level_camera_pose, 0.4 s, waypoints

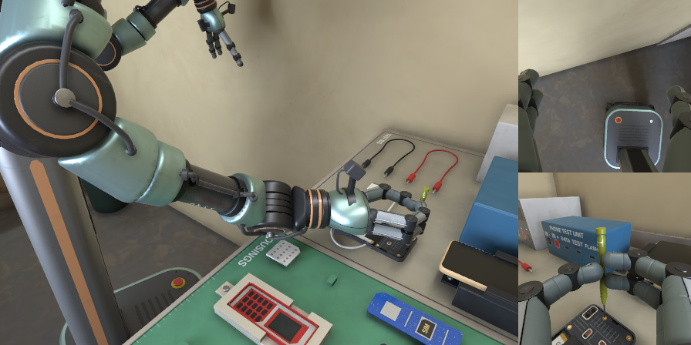R 251 319 425, 100 2 2, 2 -2 -100, 0, tips 0 -10 130, 12 6 131, -12 6 131. L -97 238 1098, 31 93 20, 54 0 -84, 126, tips 0 75 145, 12 -74 147, -12 -74 147. Base. Camera 398, 0 51 86, 100 0 0
R563580356600502502502498400000t500500500i500500500m500500500 L476559524531593520554500416126t500500500i500500500m500500500 B500500500

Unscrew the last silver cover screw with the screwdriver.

R563580357593503537537498407000t500516492i500482484m500480481
